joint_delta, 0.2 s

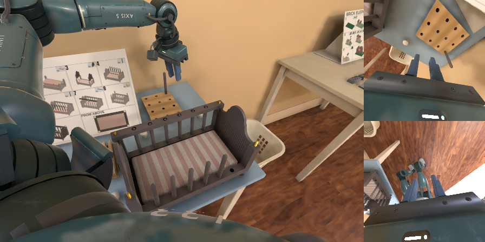R joints 116 60 -99 93 -64 112 -128, 409 -327 300, -24 6 -97, -25 -97 0, 35. L joints 118 60 -122 87 -80 73 16, 528 394 195, 19 -1 -98, 12 99 2, 26. Torso joints 321. Base. Head 36 45. Camera 95 48 512, 57 42 -71, 59 -81 0

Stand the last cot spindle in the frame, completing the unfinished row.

R500500500500500500500500 L469473491357534470419500 B500500500
